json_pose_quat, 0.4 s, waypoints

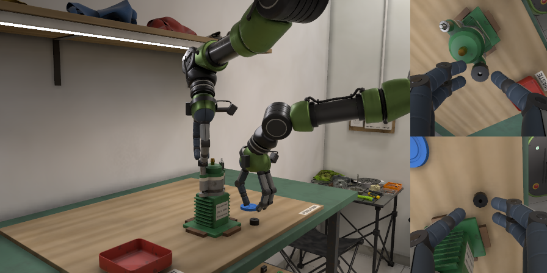R 571 -87 71, 0 0 -100, -99 13 0, 34, tips 0 -26 145, 12 25 146, -12 25 147. L 640 42 207, 4 -4 -100, -73 68 -6, 32, tips 0 25 146, 12 -24 147, -12 -24 146. Base. Camera 60 715 366, 64 -76 -12, -76 -65 0
{"right": {"position": [0.571, -0.087, 0.071], "rotation": [0.001, 0.661, -0.750, 0.000], "gripper": 0.034, "thumb": [0.000, -0.026, 0.145], "index": [0.012, 0.025, 0.146], "middle": [-0.012, 0.025, 0.147]}, "left": {"position": [0.640, 0.042, 0.207], "rotation": [0.009, -0.399, 0.916, -0.028], "gripper": 0.032, "thumb": [0.000, 0.025, 0.146], "index": [0.012, -0.024, 0.147], "middle": [-0.012, -0.024, 0.146]}, "base": [0.000, 0.000, 0.000]}

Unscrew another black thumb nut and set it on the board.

{"right": {"position": [0.570, -0.086, 0.071], "middle": [-0.012, 0.026, 0.147]}, "left": {"position": [0.640, 0.044, 0.214], "rotation": [0.000, 0.133, 0.991, -0.010], "middle": [-0.012, -0.024, 0.147]}}
